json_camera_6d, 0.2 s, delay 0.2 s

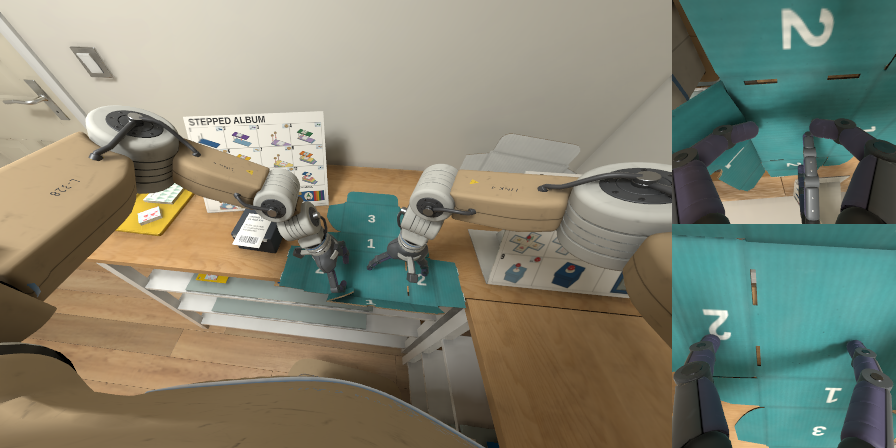R 170 127 623, 1 58 81, -99 -9 8, 126, tips 0 -75 146, 0 75 146. L 28 133 604, 42 59 69, 12 -79 60, 47, tips 0 32 130, 0 -32 130. Base. Head 12 50. Camera 575, 0 -64 -77
{"right": {"position": [0.170, 0.127, 0.623], "rotation": [-0.118, 0.806, -0.580, -0.993, -0.091, 0.076], "gripper": 0.126, "thumb": [0.000, -0.075, 0.146], "index": [0.000, 0.075, 0.146]}, "left": {"position": [0.028, 0.133, 0.604], "rotation": [-0.898, 0.175, 0.404, 0.116, -0.791, 0.601], "gripper": 0.047, "thumb": [0.000, 0.032, 0.130], "index": [0.000, -0.032, 0.130]}, "base": [0.000, 0.000, 0.000], "head": [0.208, 0.874]}

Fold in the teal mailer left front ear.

{"right": {"position": [0.171, 0.132, 0.628], "rotation": [-0.109, 0.807, -0.580, -0.994, -0.084, 0.070], "gripper": 0.119, "thumb": [0.000, -0.068, 0.148], "index": [0.000, 0.067, 0.149]}, "left": {"position": [0.006, 0.115, 0.609], "rotation": [-0.898, 0.176, 0.404, 0.115, -0.791, 0.601], "gripper": 0.047, "thumb": [0.000, 0.033, 0.130], "index": [0.000, -0.032, 0.131]}, "base": [0.000, 0.000, 0.000], "head": [0.207, 0.874]}
